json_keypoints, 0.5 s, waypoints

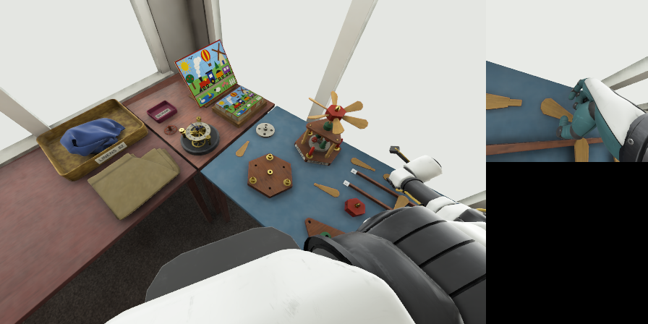R 195 -777 24, 0 0 -100, 15 -99 0, 23, tips 17 20 106, 17 73 107, 6 43 74, -10 40 66, -22 39 59. Base. Camera 56 -30 732, 52 -18 -83, -32 -95 0
{"arm": {"points": [194.5, -776.7, 143.9, 191.8, -755.4, 23.9, 198.3, -798.3, 24.0], "thumb": [16.8, 19.9, 106.5], "index": [16.6, 73.5, 107.2], "middle": [6.3, 43.2, 73.9], "ring": [-9.7, 40.2, 66.0], "little": [-21.5, 39.1, 59.3]}, "base": [0.0, 0.0, 0.000]}

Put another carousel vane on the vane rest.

{"arm": {"points": [212.1, -768.7, 148.2, 208.5, -745.8, 28.2, 217.0, -791.5, 28.2], "thumb": [16.5, 17.8, 106.6], "index": [16.5, 75.6, 108.2], "middle": [6.3, 43.2, 74.0], "ring": [-9.7, 40.2, 66.1], "little": [-21.3, 39.1, 59.4]}, "base": [0.4, 0.4, 0.001]}
